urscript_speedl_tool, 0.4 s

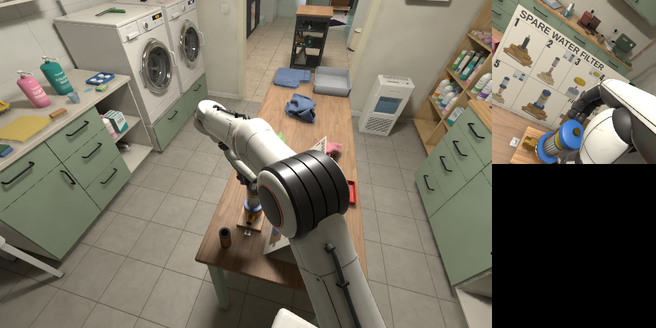R 31 620 511, 1 100 1, 91 0 -41, 65, tips 20 24 176, 34 110 178, 9 111 178, -14 58 86, -30 55 79. Camera 817, 0 71 70, 100 0 0

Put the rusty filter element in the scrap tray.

speedl(in_tool([-0.024, -0.007, -0.109, 0.00, -0.01, -0.24]), a=5)
rq_move(135)
set_thumb([0.001, 0.001, 0.003])
set_index([0.000, 0.000, 0.000])
set_middle([0.000, -0.004, 0.000])
set_ring([0.000, 0.000, 0.004])
set_little([0.002, -0.001, 0.008])
